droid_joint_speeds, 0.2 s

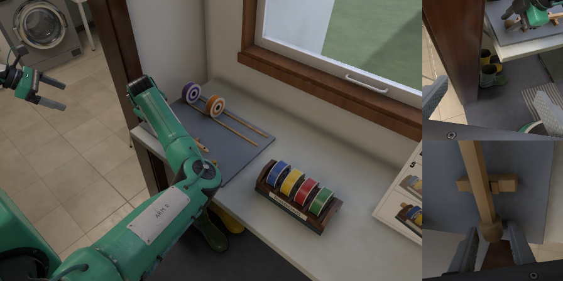R joints 69 -8 -75 67 -130 74 162, 653 229 37, 34 29 -89, -94 5 -34, 37. L joints -17 54 41 138 -99 81 -4, 428 398 185, 63 -36 -68, -50 -87 0, 110. Torso joints 646. Camera 168 -473 741, 52 47 -71, 64 -76 -3

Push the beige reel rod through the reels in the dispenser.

[0.00, -0.01, 0.00, -0.02, 0.01, 0.00, -0.01, 0.88, 0.00, 0.00, 0.00, 0.00, 0.00, 0.00, 0.00, 0.00, 0.000]
